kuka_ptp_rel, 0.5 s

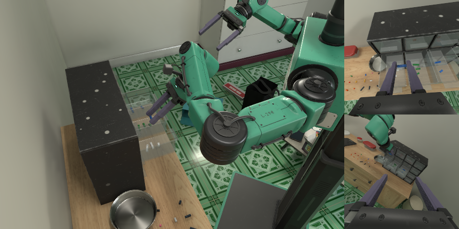R joints 9 57 6 128 -81 60 -45, 409 -81 376, 46 79 -39, 88 -37 29, 80. L joints 89 57 -83 119 -135 105 96, 481 253 263, 53 51 -67, 69 -72 -1, 27. Torso joints 749. Camera 174 775 871, 29 -64 -71, -91 -41 -1

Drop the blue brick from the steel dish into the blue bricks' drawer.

R: PTP_REL {A1 -0.30, A2 0.02, A3 0.10, A4 0.10, A5 -0.01, A6 -0.14, A7 -0.11}
L: PTP_REL {A1 2.88, A2 -26.89, A3 -2.53, A4 -32.67, A5 0.68, A6 -3.31, A7 -2.60}
L: GRIP(0.0)
SET_torso({t1 0.9})
